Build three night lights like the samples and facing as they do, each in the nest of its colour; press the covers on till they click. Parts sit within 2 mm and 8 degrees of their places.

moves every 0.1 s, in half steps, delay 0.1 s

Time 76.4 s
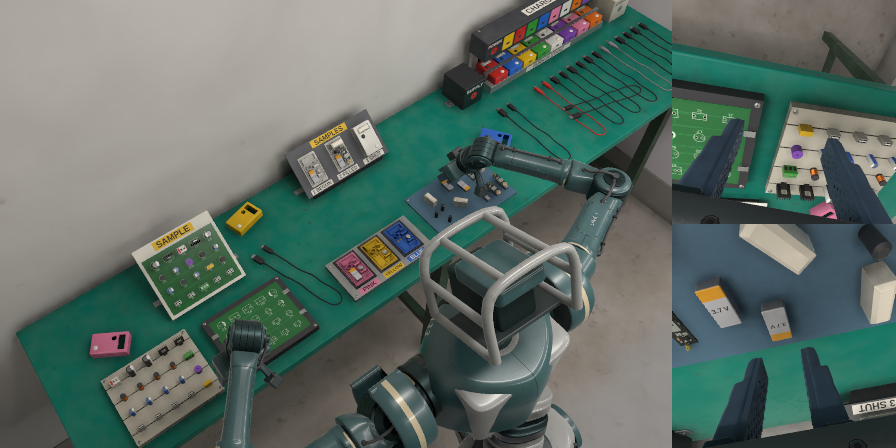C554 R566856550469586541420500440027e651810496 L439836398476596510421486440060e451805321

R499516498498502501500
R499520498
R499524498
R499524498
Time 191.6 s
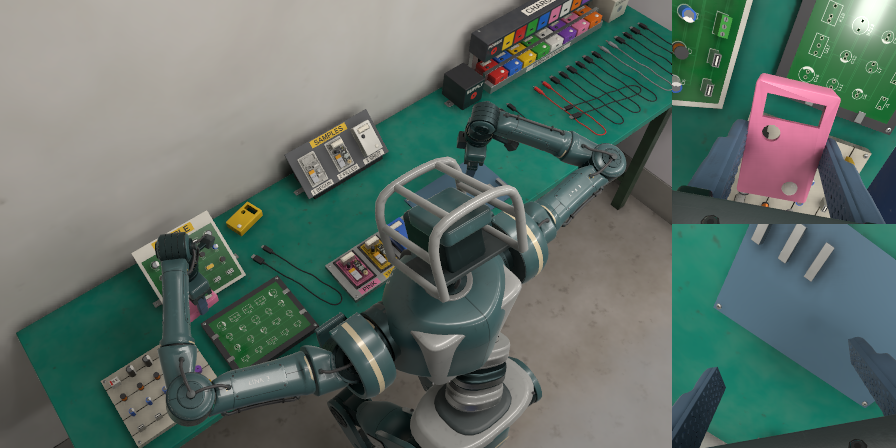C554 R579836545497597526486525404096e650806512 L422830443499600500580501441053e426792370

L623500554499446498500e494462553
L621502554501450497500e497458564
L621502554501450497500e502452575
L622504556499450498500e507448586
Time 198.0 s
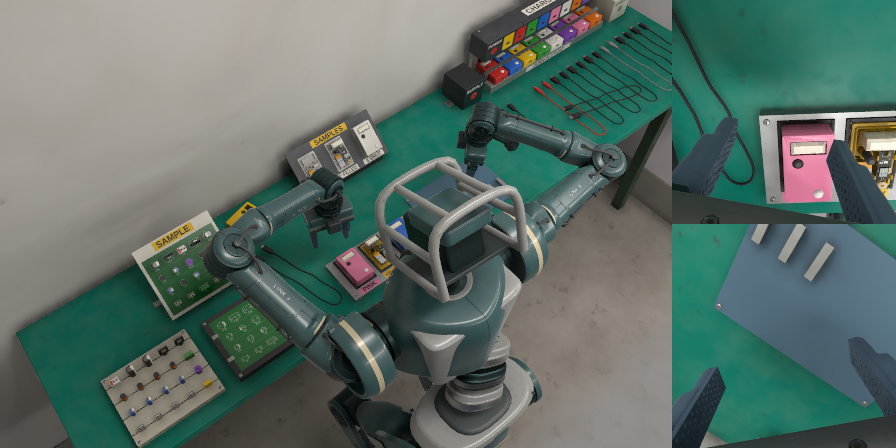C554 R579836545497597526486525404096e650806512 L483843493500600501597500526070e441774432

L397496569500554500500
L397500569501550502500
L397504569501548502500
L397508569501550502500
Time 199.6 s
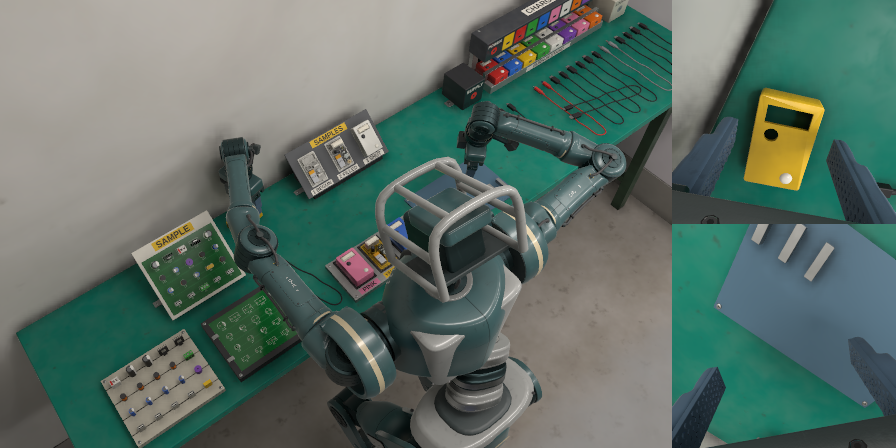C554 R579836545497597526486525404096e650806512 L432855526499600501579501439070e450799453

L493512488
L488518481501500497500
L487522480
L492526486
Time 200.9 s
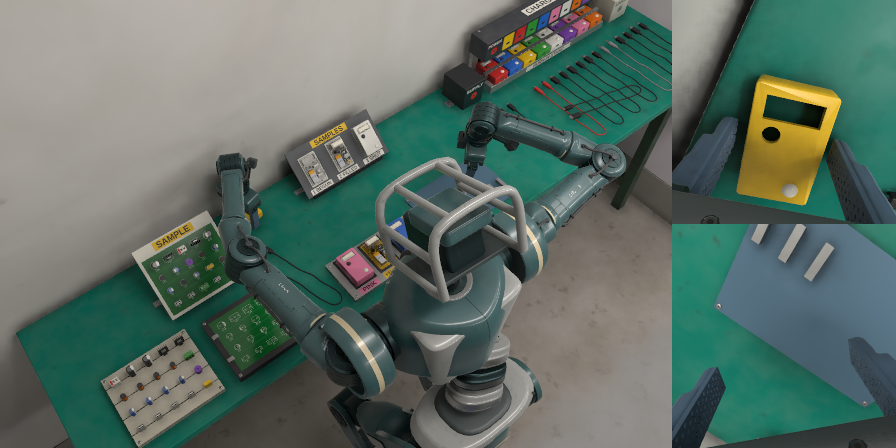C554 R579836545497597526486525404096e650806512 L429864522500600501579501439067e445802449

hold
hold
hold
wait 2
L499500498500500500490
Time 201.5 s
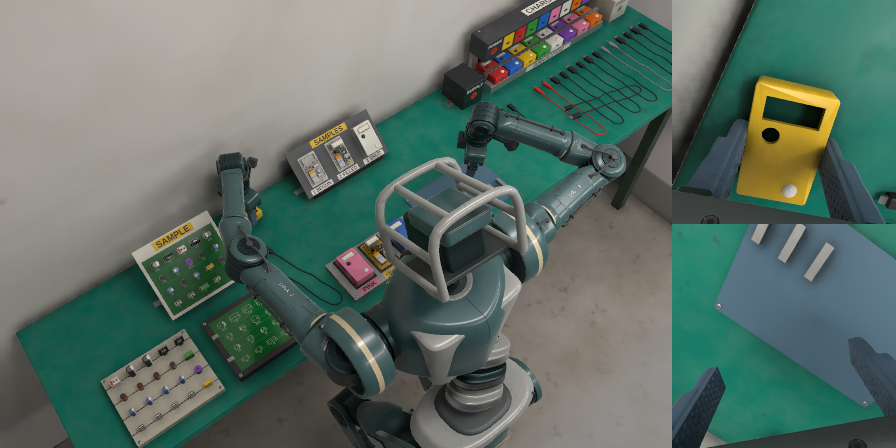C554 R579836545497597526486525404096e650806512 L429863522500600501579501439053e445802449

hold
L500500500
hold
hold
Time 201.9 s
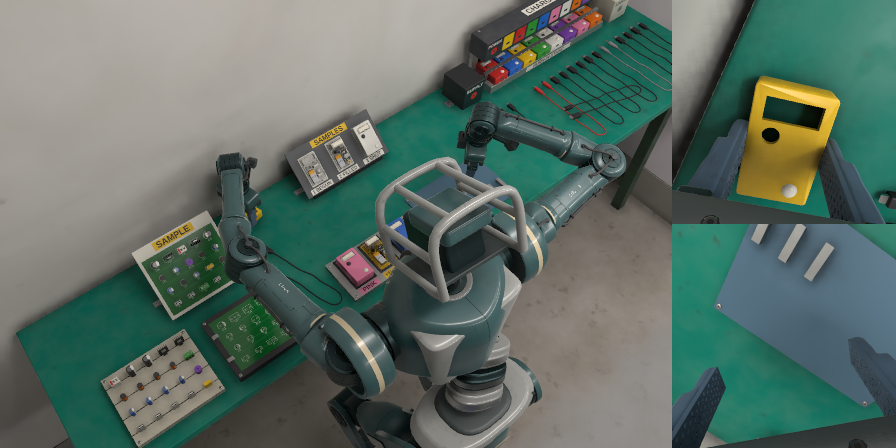C554 R579836545497597526486525404096e650806512 L429863522500600501579501439053e445802449

hold
L500488500
L503474497500498500500
L517462479500492500500
L536458456500486500500e460450448
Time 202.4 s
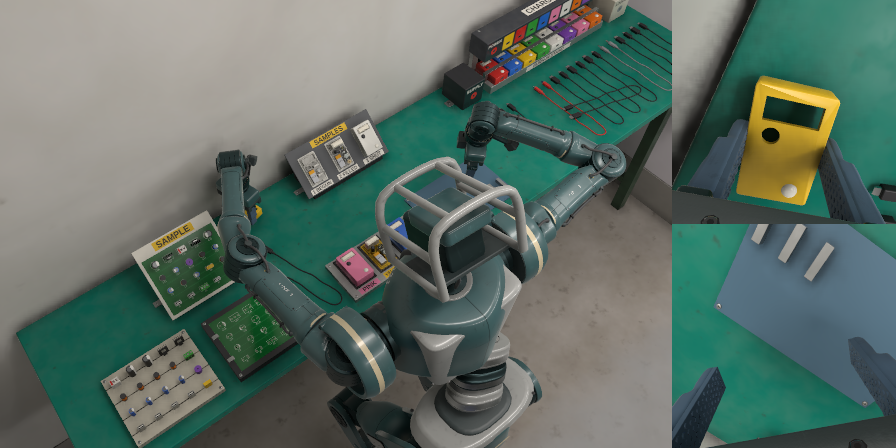C554 R579836545497597526486525404096e650806512 L432858520500600501581501442053e443799446

L552456434500478500500
L567456423499472498500
L579456420499468498500
L587456423499466498500
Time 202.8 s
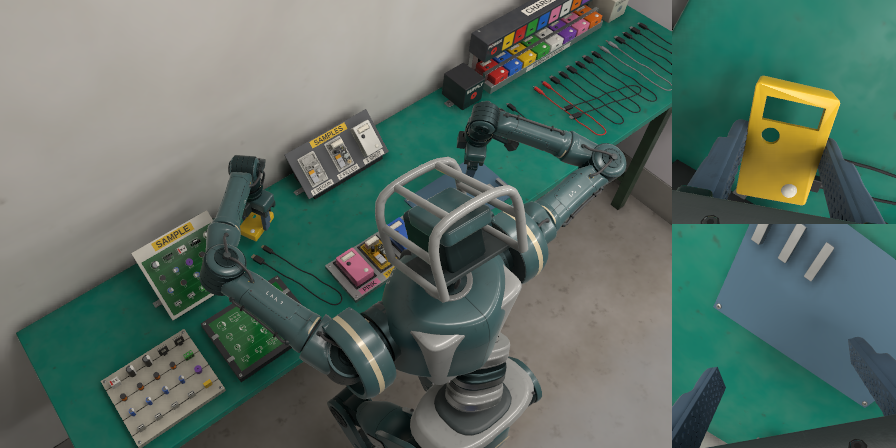C554 R579836545497597526486525404096e650806512 L444850506499600502590501457053e434788431

L595460427497464499500
L600462433497464499500
L607468445497468499500e511454484
L612472456499470498500
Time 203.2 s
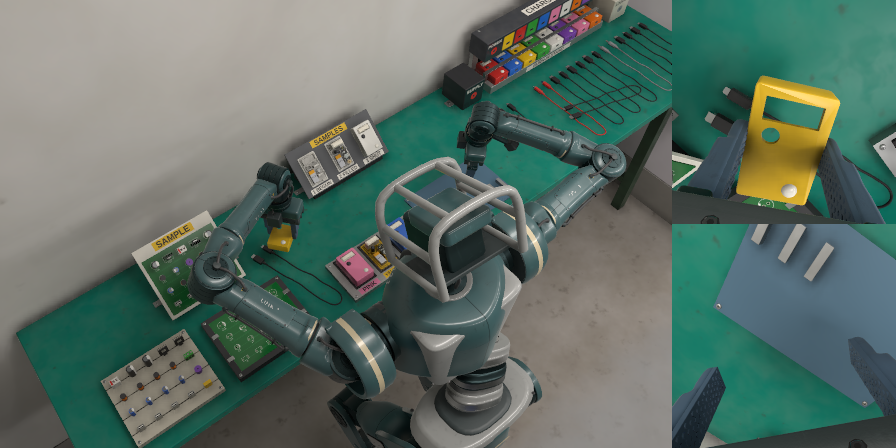C554 R579836545497597526486525404096e650806512 L467842492499600501598501482053e434779424

L618480471499472498500
L622486484499470498500
L623494497499462498500
L622500506500448500500
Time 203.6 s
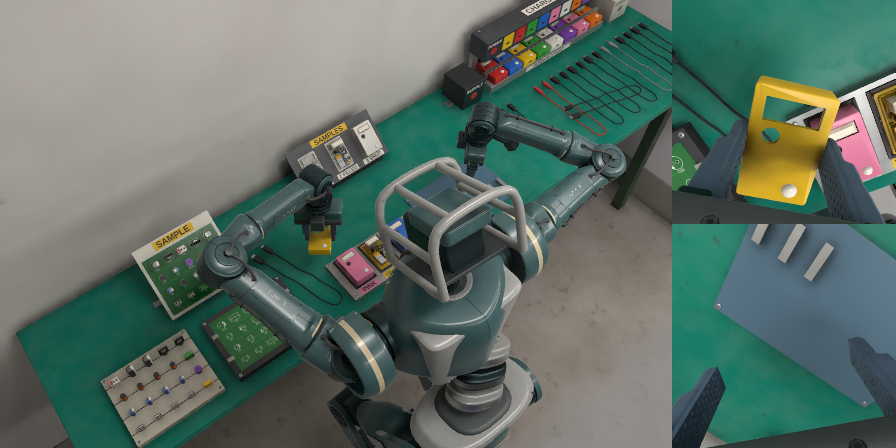C554 R579836545497597526486525404096e650806512 L492839489499600501600500507053e442772432

L618510510500436500500
L612516513500430500500e583468560
L595530509499440498500
L577540506500454500500
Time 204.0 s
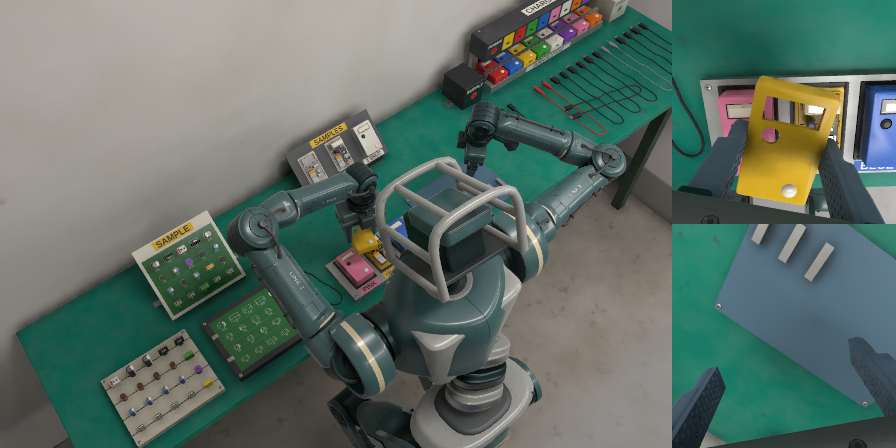C554 R579836545497597526486525404096e650806512 L514844491499600501587501549053e458766444

L547542504500470500500
L523534503502482499500
L505520502501490497500
hold
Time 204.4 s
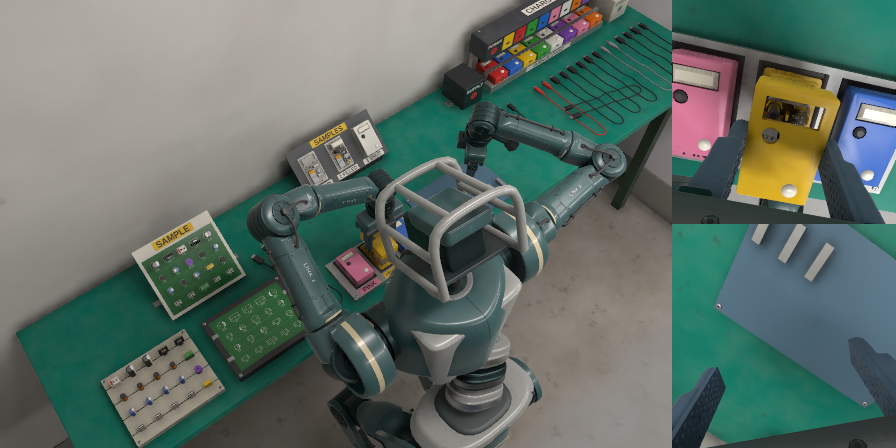C554 R579836545497597526486525404096e650806512 L518850491499600501580500559053e463767449

L500500500500500500500
hold
hold
L497504499
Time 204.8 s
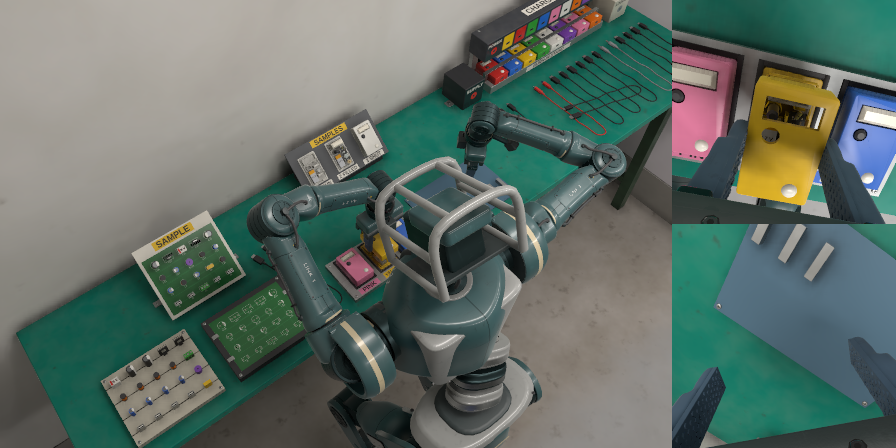C554 R579836545497597526486525404096e650806512 L518850491499600501581500559053e463767449

L499510498
L500518500
L500524500
L500526500
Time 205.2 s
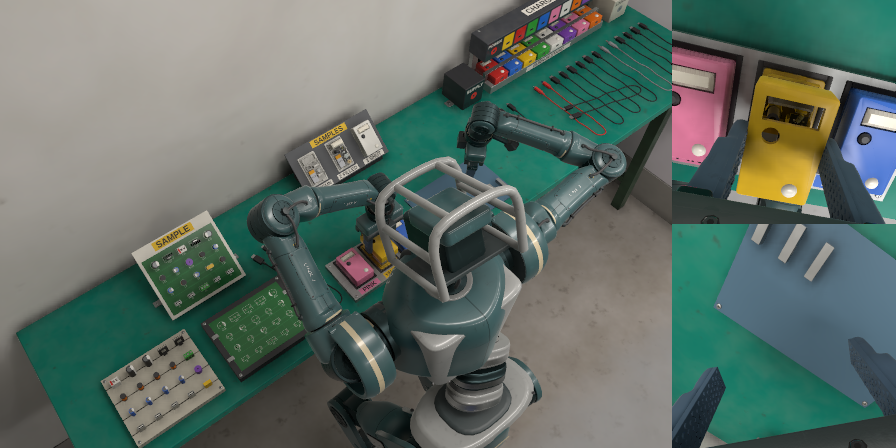C554 R579836545497597526486525404096e650806512 L518853491499600501581500559053e463769450

L500524500
L500522500
L500516500
L500510500
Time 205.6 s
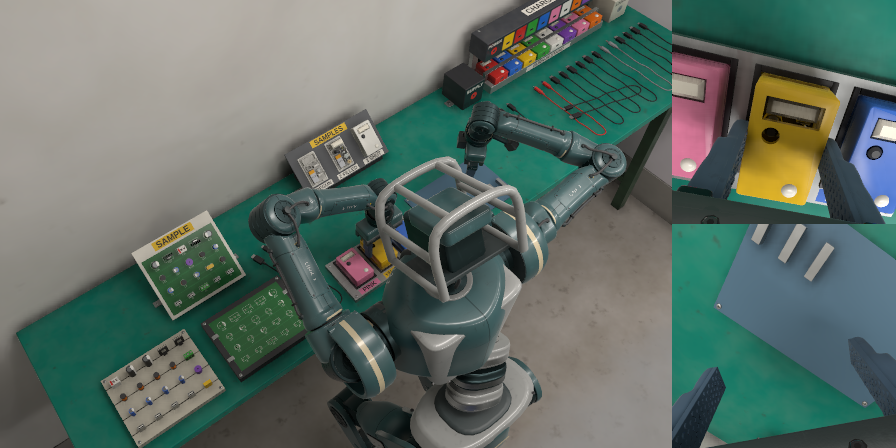C554 R579836545497597526486525404096e650806512 L518858491499600501581500559053e464771452

hold
L500500500
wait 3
L500502500
L500506500
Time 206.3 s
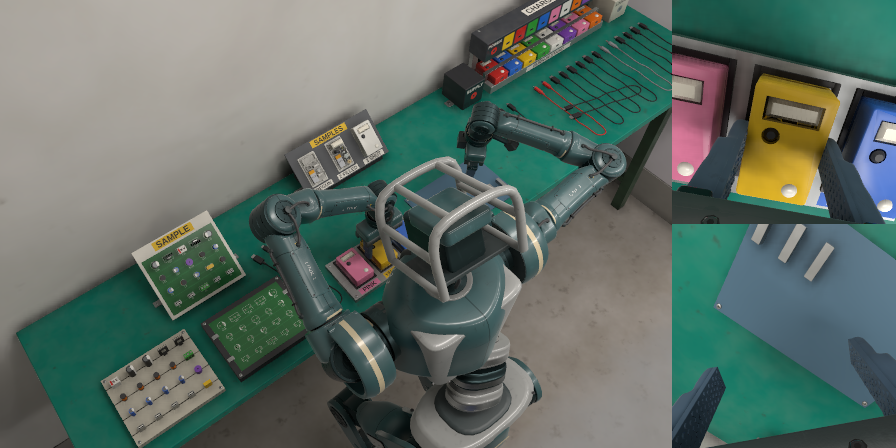C554 R579836545497597526486525404096e650806512 L518858491499600501581500559053e464771452

L500512500
L500514500
L500518500
L499522498
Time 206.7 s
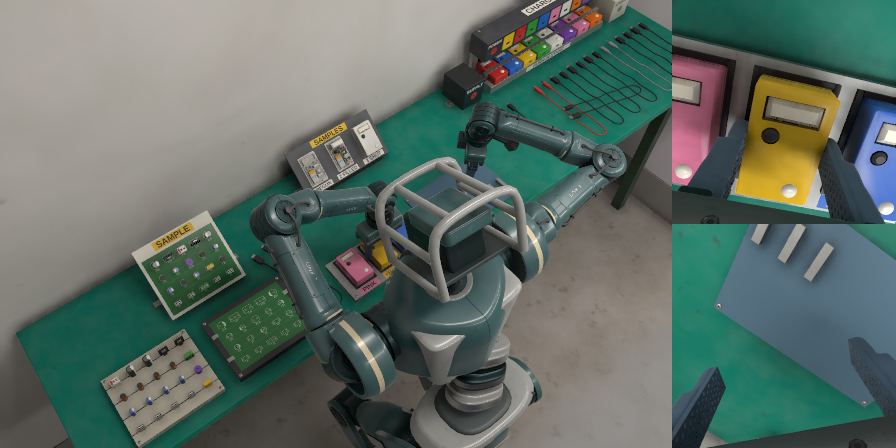C554 R579836545497596526486525404096e650806512 L518859491499600501581500559053e464771452

L499526498
L499528498
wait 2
L499520498
L499514498
L499506498
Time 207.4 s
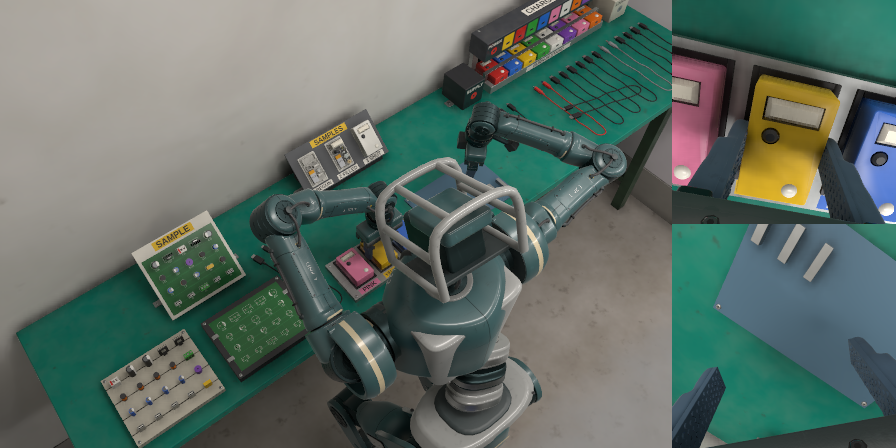C554 R579837545497597526486525404096e650806512 L518859491499600501581500559053e464771452

L499500498
L499498498
hold
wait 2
L500500500500500500510
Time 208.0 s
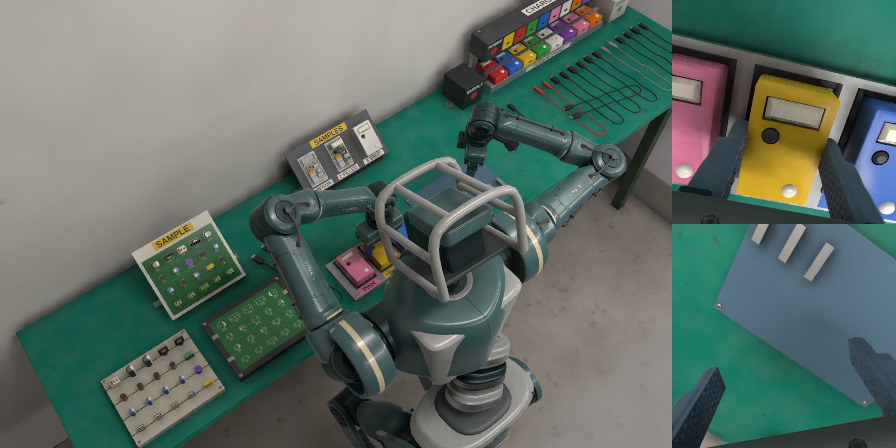C554 R579836545497597526486525404096e650806512 L518859491499600501581500559053e464771452

L500500500500500500509
hold
hold
hold
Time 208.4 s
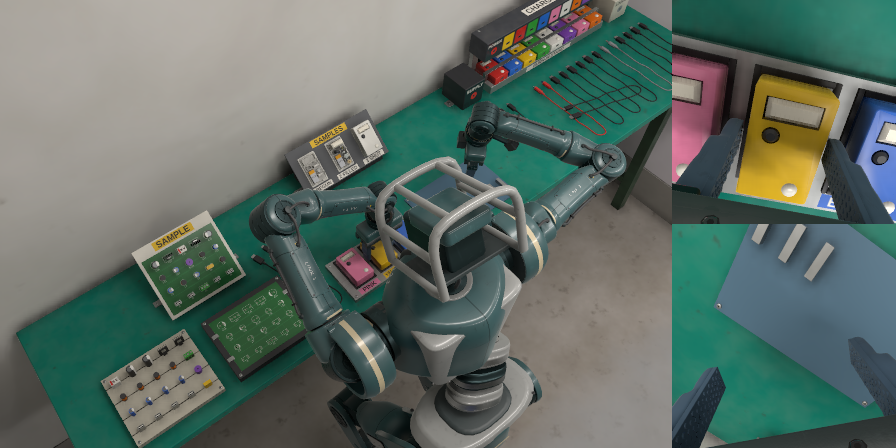C554 R579836545497597526486525404096e650806512 L518859491499600501581500559062e464771452

hold
L500490500
L500478500
L500464500
L501456497500500500518
L507444491
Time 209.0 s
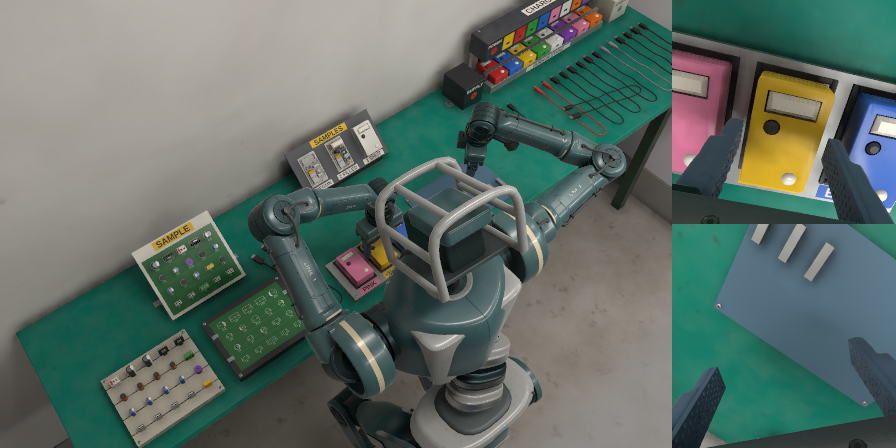C554 R579836545497597526486525404096e650806512 L518852491499600501581500559065e463768450

L514434483
L518428477
L518432477
L512448482
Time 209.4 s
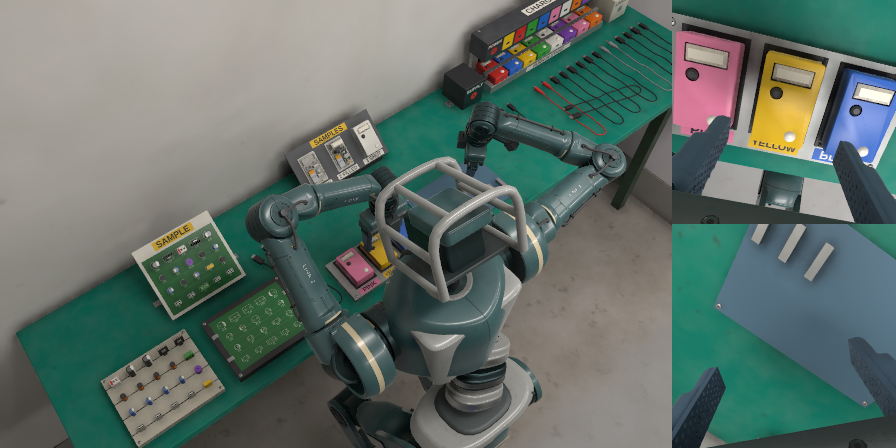C554 R579836545497597526486525404096e650806512 L521840487499600501581500559080e463762445

L509466490
L504484494
hold
hold
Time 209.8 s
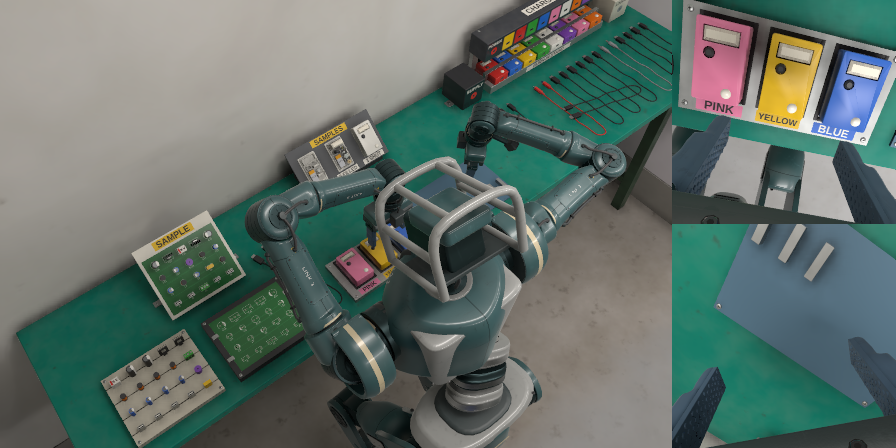C554 R579836545497597526486525404096e650806512 L523834485499600501581500559080e464760443

hold
hold
hold
hold
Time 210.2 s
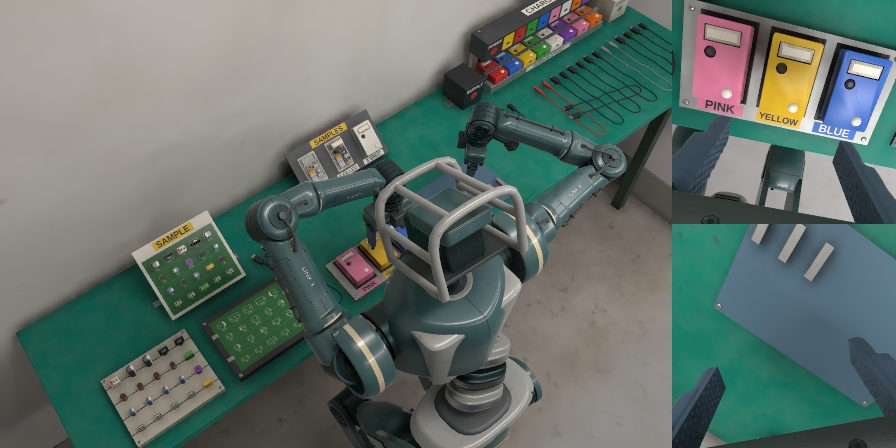C554 R579836545497597526486525404096e650806512 L523834485499600501581500559080e464760443

hold
hold
hold
hold
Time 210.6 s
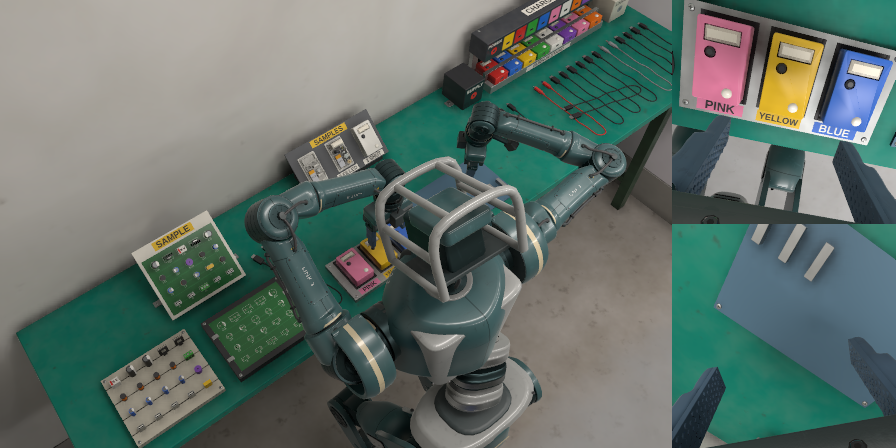C554 R579836545497597526486525404096e650806512 L523834485499600501581500559080e464760443

done
